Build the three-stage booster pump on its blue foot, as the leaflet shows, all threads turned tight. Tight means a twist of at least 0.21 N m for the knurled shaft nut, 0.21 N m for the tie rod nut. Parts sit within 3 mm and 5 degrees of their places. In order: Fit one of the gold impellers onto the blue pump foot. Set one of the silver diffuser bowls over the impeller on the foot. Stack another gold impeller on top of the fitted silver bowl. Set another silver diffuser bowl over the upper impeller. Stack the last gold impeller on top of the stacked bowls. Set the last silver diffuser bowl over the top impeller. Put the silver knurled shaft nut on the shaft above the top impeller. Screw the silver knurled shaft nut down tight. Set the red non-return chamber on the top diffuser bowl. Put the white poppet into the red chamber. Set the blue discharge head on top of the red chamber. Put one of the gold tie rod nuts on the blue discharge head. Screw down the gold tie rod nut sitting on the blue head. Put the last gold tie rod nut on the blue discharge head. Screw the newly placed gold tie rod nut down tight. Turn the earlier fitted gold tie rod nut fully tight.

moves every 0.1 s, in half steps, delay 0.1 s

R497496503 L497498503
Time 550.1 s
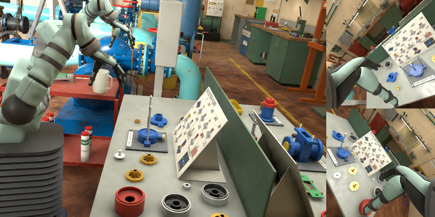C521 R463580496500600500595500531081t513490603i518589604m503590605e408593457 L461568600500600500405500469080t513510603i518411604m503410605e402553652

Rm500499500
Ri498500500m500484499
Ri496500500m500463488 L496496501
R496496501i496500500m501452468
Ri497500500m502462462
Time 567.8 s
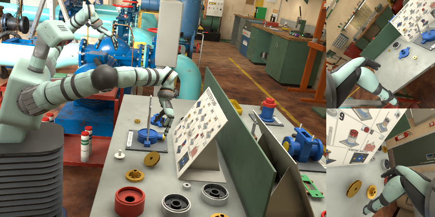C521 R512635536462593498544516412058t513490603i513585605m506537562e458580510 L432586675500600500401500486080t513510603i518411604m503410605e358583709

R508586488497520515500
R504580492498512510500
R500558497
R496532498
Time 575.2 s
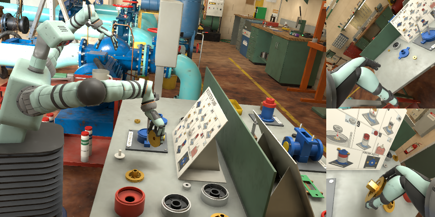C521 R508646539497599513570512429045t513499605i513575607m506538553e451587488 L432586675500600500401500486080t513510603i518411604m503410605e359583709

R499506506521482478500
R497508505522482479500
R497508505522480479500
R498506504522480479500
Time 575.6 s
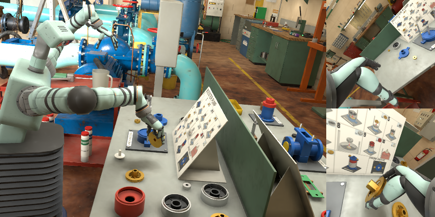C521 R509648541511595529581508442045t512499605i513575607m506538553e445591479 L432586675500600500401500486080t513510603i518411604m503410605e359583709

R501506504523482481500
R501508504524482483500
R498510504526482484500
R498510504524482485500
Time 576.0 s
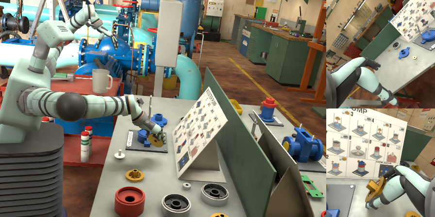C521 R509650543519586547590504456045t512499605i513575607m506538553e439595472 L432586675500600500401500486080t513510603i518411604m503410605e359583709

R501514504525484487500
R501518504525484487500
R503528503522486489500
R501536502519488492500
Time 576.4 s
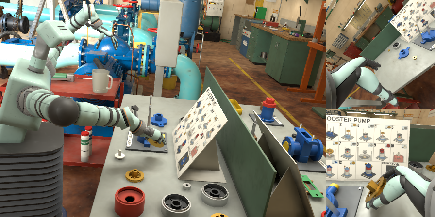C521 R510653545520574564595501469045t512499605i512575607m506538553e435598469 L432586675500600500401500486080t513510603i518411604m503410605e359583709

R498538501515492496500t503519501
R497534500506496498500
R497520500502498499500
R497506500
